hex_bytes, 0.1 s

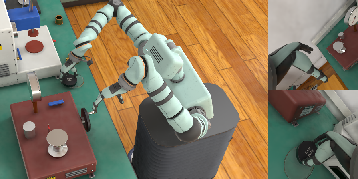R -149 1648 1464, 11 99 -2, -88 9 -46, 39, tips 12 4 104, 14 74 106, 6 38 53. L 38 1218 974, 0 100 0, 93 0 37, 81, tips 13 10 103, 18 -89 104, 3 -89 105. Camera 1685, 8 75 65, 99 -10 0

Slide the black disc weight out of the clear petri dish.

801800800800800800B368008008008008008008008008007FD8057FE800800800000800800800800800800800800800
